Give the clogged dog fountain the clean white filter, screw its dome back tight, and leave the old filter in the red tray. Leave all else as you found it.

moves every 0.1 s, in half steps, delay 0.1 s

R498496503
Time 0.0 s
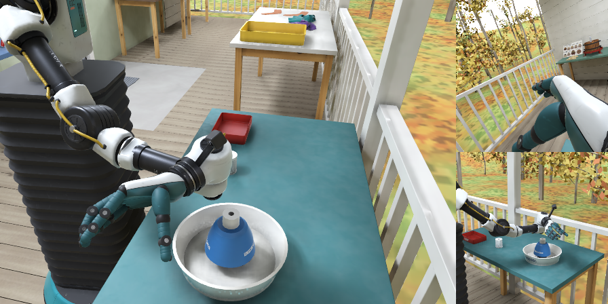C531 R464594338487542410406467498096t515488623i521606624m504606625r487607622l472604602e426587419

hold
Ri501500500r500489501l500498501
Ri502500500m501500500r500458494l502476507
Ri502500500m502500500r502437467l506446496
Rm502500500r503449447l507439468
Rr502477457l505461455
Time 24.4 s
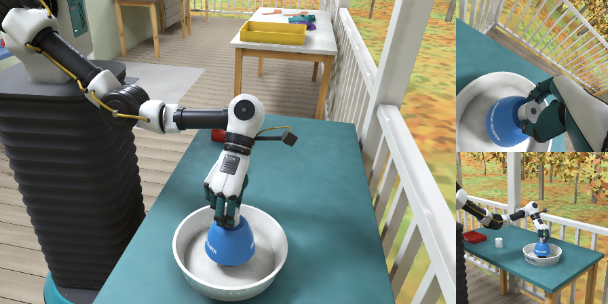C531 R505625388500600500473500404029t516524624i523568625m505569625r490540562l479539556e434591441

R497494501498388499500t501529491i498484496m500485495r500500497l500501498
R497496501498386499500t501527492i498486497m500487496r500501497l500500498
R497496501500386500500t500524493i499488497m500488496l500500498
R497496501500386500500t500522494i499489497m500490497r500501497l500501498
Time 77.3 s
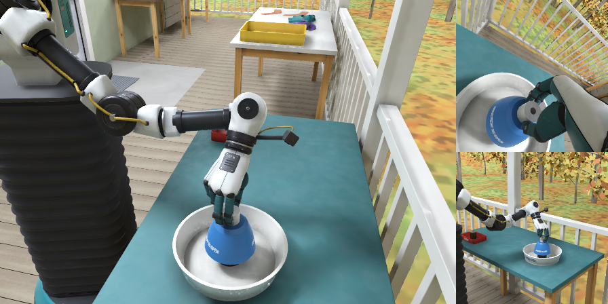C531 R504624388500600500445500417030t512524624i524568625m506569625r490543556l478542551e443582435

R498496499500504500500
hold
R498496499
Rt503512498i499495499m500495499
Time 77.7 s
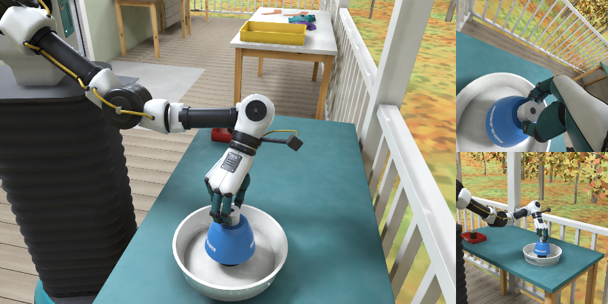C531 R504624388499600500441499419030t513524624i524568625m506569625r490543556l478542551e443582435

Rt499500500i500499500m500499500
R498496499500484500500t500498500i500502500m500502500
R498496499500456500500t500496500i500504500m500504500
R497498501500426500500t501496500i500505500m500505500
R496498502501402498500
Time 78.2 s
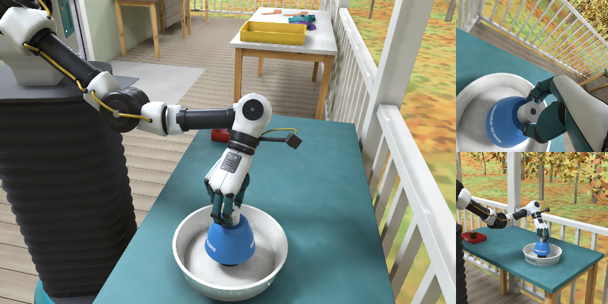C531 R505623388499600500458499409037t513520624i524571625m506572625r490543556l478542551e437589434

R496496502501390498500
R497494501500386500500r500499502l500499501
R499496502500386500500t501500500i500501500m500501500r500498506l501498505
R499496502500386500500r500498504l500499504
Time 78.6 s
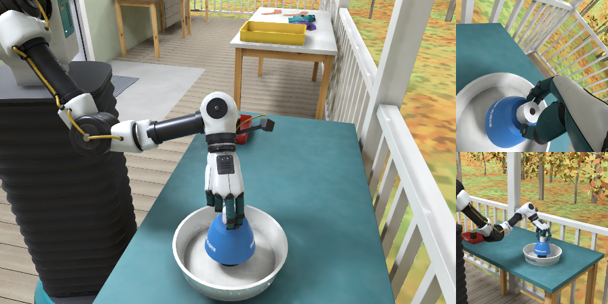C531 R504624388499600500532500405042t513518624i524574625m506575625r490543557l478541551e418599423

R499496502501386498500r500497504l500499503
R501496503503386499500t501501500r500498504l501498503
R499496502503390499500l501498503
R499494502503394499500
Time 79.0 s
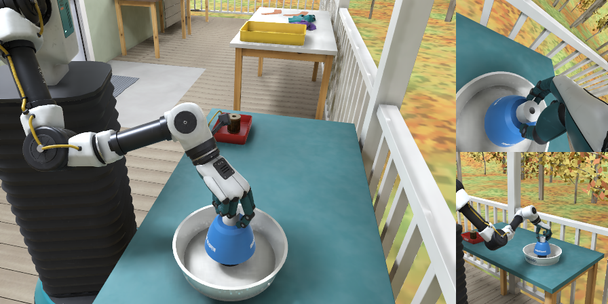C531 R504624388499600499590501457042t514518624i524575625m506575625r490539563l479539557e403593403

R499494502503400499500r500501502l500500501
R502494501503406499500l500501501
R502494501503412499500
R500494500503414499500l500501501
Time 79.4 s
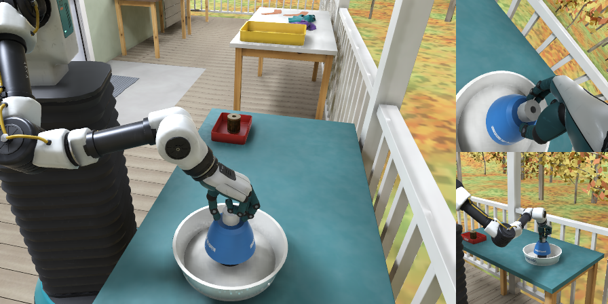C531 R504624388499600498599501517042t515518624i524575625m506575625r490540565l479538558e402584394

R500494500503412499500
R500496500503414499500
R501496503503418499500
R499494504502428501500
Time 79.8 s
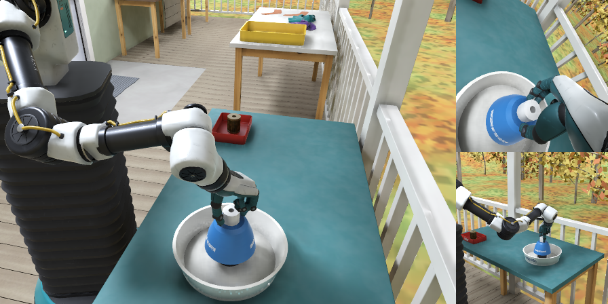C531 R504624387500600499566501575042t515518624i524575625m506575625r490540566l478539559e419578398

R499494504500454500500
R497494505500480500500
hold
hold
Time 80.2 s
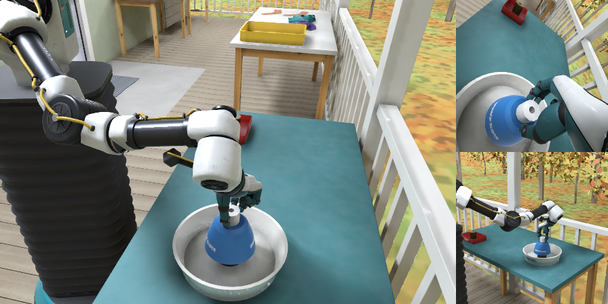C531 R505623388500600500543500590042t515518624i524575625m506575625r490540566l478539559e427575402

hold
hold
hold
hold
hold
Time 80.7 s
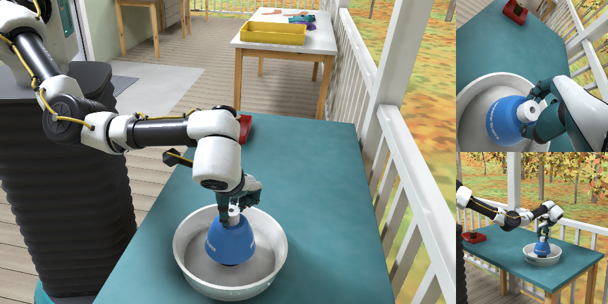C531 R505623388500600500543500590042t515518624i524575625m506575625r490540566l478539559e427575402

Rt500505500i500495500m500495500
hold
R498496503500502500500i500495500m500495500
Rt500504500i499500500m500495500
R496496502498502499500t501505499i499497499m500497499
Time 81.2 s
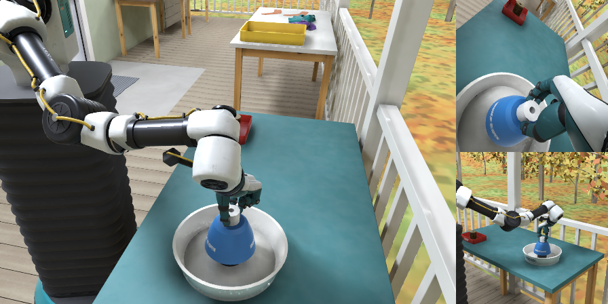C531 R505623388500600500544500590034t515522624i524571625m506571625r490540566l478539559e427575402

R496496502498506499500t502519495i499491498m500492497r500500498l500500498
R497496501500530500500t503531489i499485496m500487494r500500497l501500497
R497496501500558500500t503533488i498484496m500485494
R496496502498578499500i498483495m499484494r500500497l501501498
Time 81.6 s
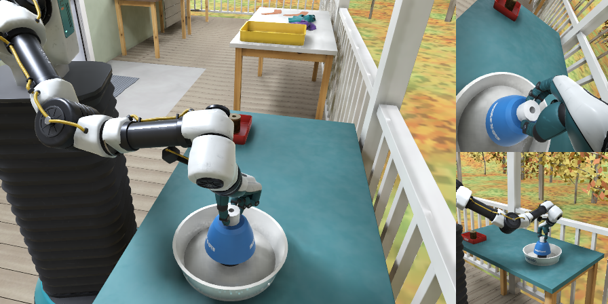C531 R505623388499600500561501579030t515525624i524570625m506569625r490540563l479539557e419578398

R496496502498584499500r500500497l501501498
R498496503500586500500t504529490i497484496m499486495l500500498
R499496502501586498500t504526491i497486496r500500497l500500498
R501496503501588498500t504524493i497487497m500488496l500500498
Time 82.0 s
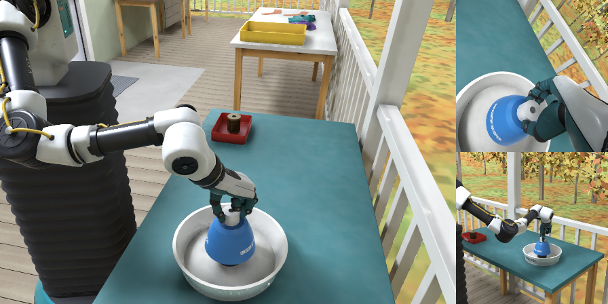C531 R504623388500600500595501532030t514525624i524569625m505569625r490540560l479540554e404582393

R501498503500592500500t504522493i498488497m500489496r500501497l500501498
R501498503500598500500t503522494m500490497l500501498
R501498503498602499500t503521494i498489497
R501498503497608501500m500491497r499501499l500501499
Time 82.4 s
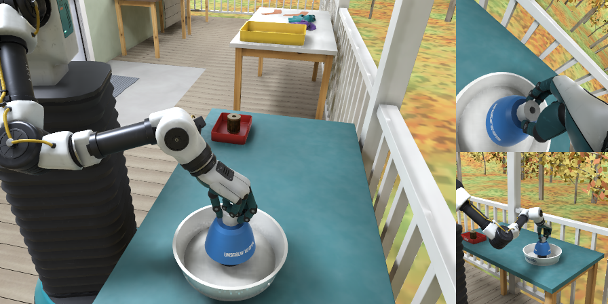C531 R504624388500600500594500467030t514524624i524569625m505569625r490541557l479541552e402592402

R501498503499614502500t503521494
R500498500499614502500r499501499
R500498500499616502500
R500498500499616502500t504523494r500502499
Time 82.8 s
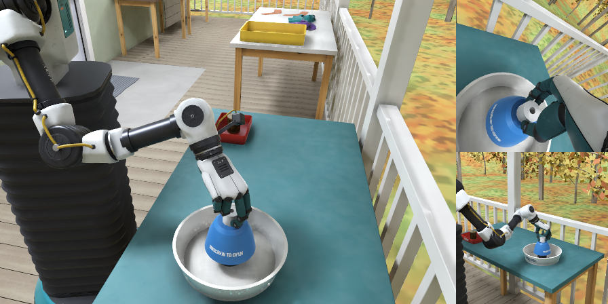C531 R504624388501600500543500410030t514523624i524569625m505568625r490542556l478542551e416599422

R499498502499616502500t504524493
R499498502501614503500
R499498502501606503500
R499496502499592502500t505525493m501491497
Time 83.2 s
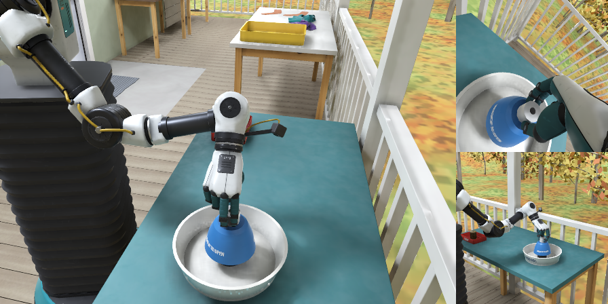C531 R504624388501600500468500405030t513523624i523568625m505568625r490543556l478542551e435590434

R499496502499566502500
R497496501501532503500t507525493
R497496501502510501500
hold
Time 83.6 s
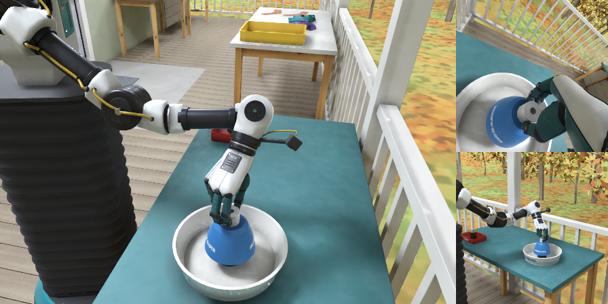C531 R504624388500600499442500419030t512524624i524568625m506569625r490543556l478542551e443582435

hold
Rt505519495i499492498m500492497
R499496502501494503500t502507499i500497499m500497499
R499496502502470501500t500499500i500501500m500501500
R499496502502442501500t500497500i500503500m500503500
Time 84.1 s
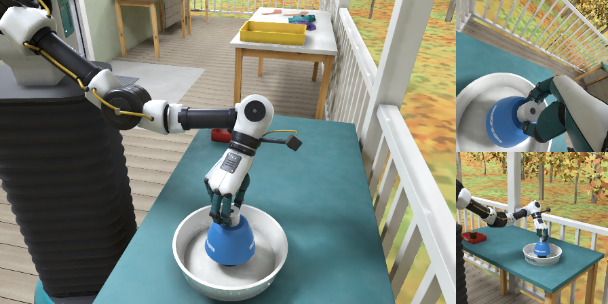C531 R504624388500600499444499417032t512523624i524569625m506569625r490543556l478542551e441584435

R497498501502412501500t500495500i500505500m500505500
R496498502502396501500i500504500
R495498504500386500500
R497496505500386500500t501499500i500501500r500499502l500500502
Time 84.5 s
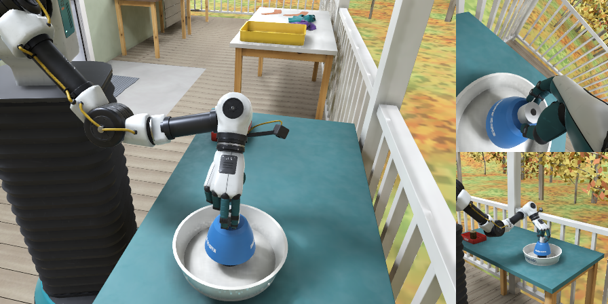C531 R504624388500600500502500400041t512518624i524573625m506574625r490543556l478542551e425597429

R498496503500386500500t502500500m500501500r500498506l501498505
R499496502502386501500i500501500r500498504l500499503
R499496502502386501500t502501500r500497504l501498505
R498496503503386499500r500498504l500499504
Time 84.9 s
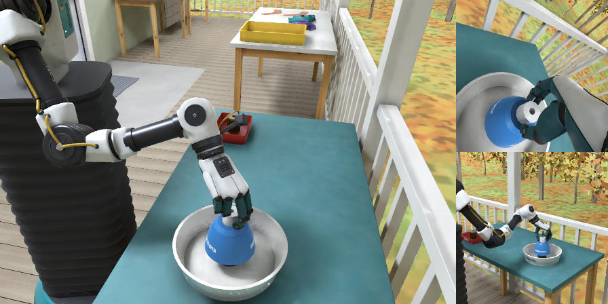C531 R504624388499600499573500432042t514518624i524574625m506575625r490541561l478540555e408597411

R498496503503392499500
R499496502503398499500
R499496502503404499500r500501502l501500501
R500496500503410499500
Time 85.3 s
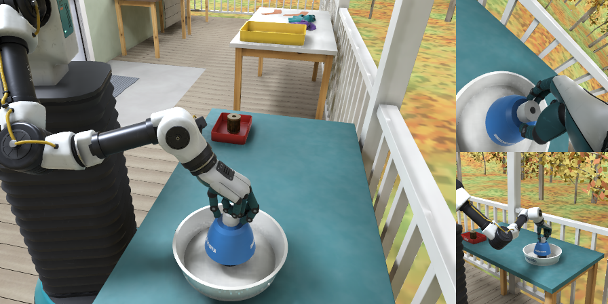C531 R504624388499600498600501492042t515518624i524574625m506575625r490539564l478539559e401588398

R500496500504410501500
R500496500503412502500
R500494500502410501500
R501496503503414499500
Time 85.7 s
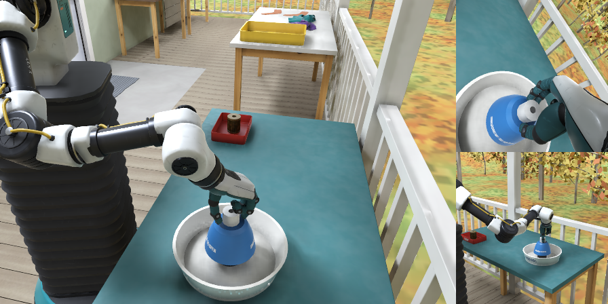C531 R504624388499600499581501559042t515518624i524575625m506575625r490540566l479539559e413580396

R499494504503420499500
R498494506500440500500
R497494505500470500500
hold
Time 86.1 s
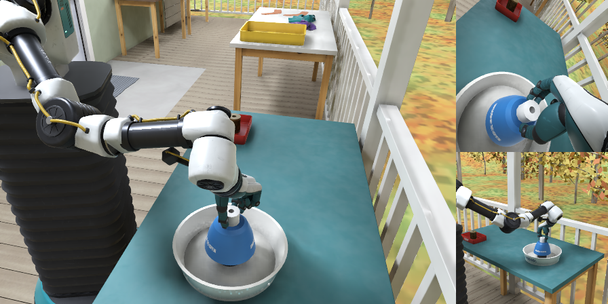C531 R505624388500600500544500590042t515518624i524575625m506575625r490540566l479539559e427575402

hold
hold
hold
Rt500501500m500499500
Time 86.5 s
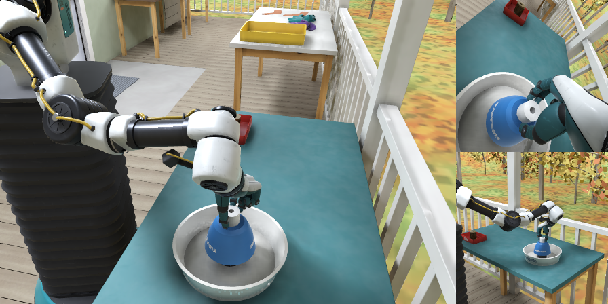C531 R504624388500600500543500590042t515518624i524575625m506575625r490540566l479539559e427575402

Rt500505500i500492500m500495500
R498496503500502500500
Rt500504500i500496500m500495500
R496496502498502499500t500499500i500502500m500495500
Rt500505499i499498499m500498499
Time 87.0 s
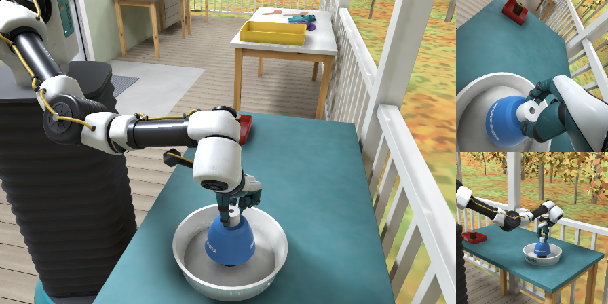C531 R505624388500600500544500590034t515521624i524570625m506570625r490540566l479539559e427576402

R497496501500506500500t502518496i499490498m500493497r500500498l500500498
R496496499500530500500t502520495m500492497r500500497
R496496499500558500500t502522494i499489498m500490497l501500497
R494496501498576499500t502524493i498487497m500489496r500500497
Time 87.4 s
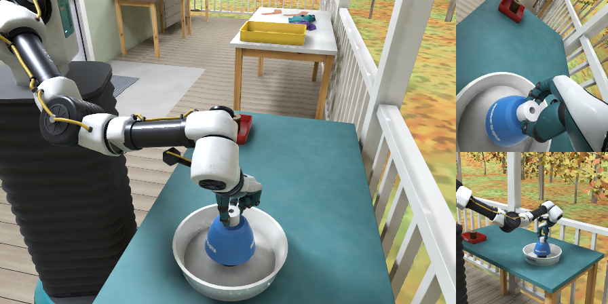C531 R505624388500600500555501583030t515524624i525569625m506569625r490540563l479539558e419578398

R496498502498584499500t503526492i497485496m500487495r500500497l501500498
R498498503498588499500t504529490i497484495m500486494l500500498
R499496502500588500500t505528491m500486495r500500497l500500498
R499498502500588500500t505526492i497486496m500488496l500500498
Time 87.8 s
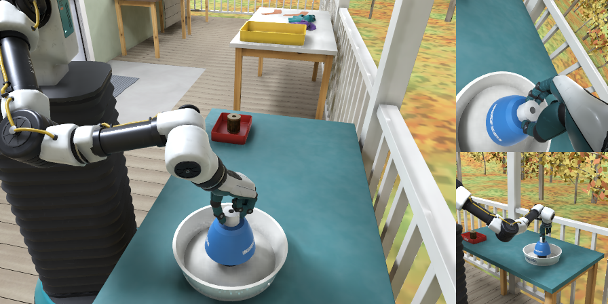C531 R504624388499600499592501539029t514525624i524569625m506569625r490540561l479539555e404582393

R499498502498592499500t505524492r500501497l500501498
R498498503498598499500t504521494i498489497m499491497l500501498
R499498502498602499500t504522494i498488497m499490497l500501498
R499498502498608499500t503521494r500501499
